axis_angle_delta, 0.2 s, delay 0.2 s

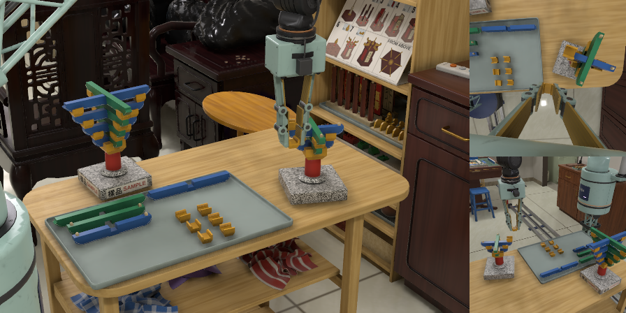R 858 306 215, -1 0 -100, 98 -19 -1, 27. Base. Camera -79 -1015 923, 46 78 -43, 86 -51 -1

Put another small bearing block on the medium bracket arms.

position: 6.6 0.8 6.3; rotation: 0.00 -0.09 -1.00 8.7; gripper: 0.0
base: 0.0 0.0 0.0
